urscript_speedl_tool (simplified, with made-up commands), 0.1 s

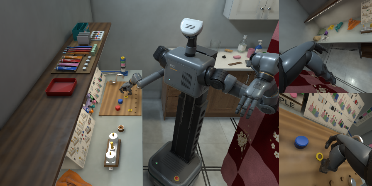R -119 1113 1488, 0 100 0, -86 0 51, 24, tips 17 19 108, 26 74 109, 6 44 75, -13 40 66. L 486 613 724, 0 100 0, 69 0 72, 96, tips 17 13 122, 29 -106 123, 6 -107 125, -18 -107 121. Base. Camera 1158, 0 60 80, 100 0 0

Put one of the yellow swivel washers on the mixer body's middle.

right: speedl(in_tool([0.008, 0.002, 0.030, 0.00, 0.00, 0.00]), a=5)
right: rq_move(191)
right: set_thumb([0.000, 0.000, 0.000])
right: set_index([0.000, 0.000, 0.000])
right: set_middle([0.000, 0.000, 0.000])
right: set_ring([0.000, 0.000, 0.000])
left: speedl(in_tool([0.000, 0.000, 0.000, 0.00, 0.00, 0.00]), a=5)
left: rq_move(0)
left: set_thumb([0.000, 0.000, 0.000])
left: set_index([0.000, 0.000, 0.000])
left: set_middle([0.000, 0.000, 0.000])
left: set_ring([0.000, 0.000, 0.000])
set_base([0.000, 0.000, 0.00])
